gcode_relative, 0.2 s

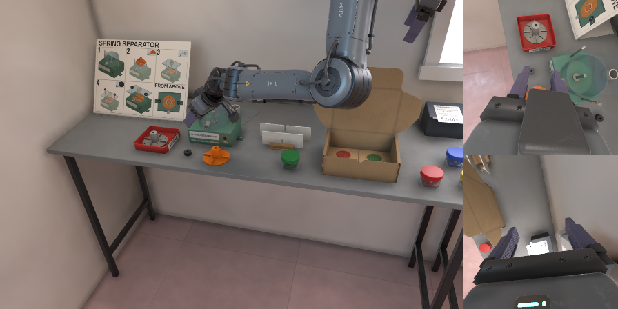R 304 -57 335, 28 19 -94, 89 -43 17, 94. L 260 622 139, 46 48 -74, 73 -69 0, 46. Base. Camera -763 559 697, 82 -4 -57, -9 -99 -7

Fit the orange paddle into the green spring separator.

T2 G91 G1 X-22.1 Y-34.3 Z-19.3 A-0.1 B0.0 C1.8 S46.1
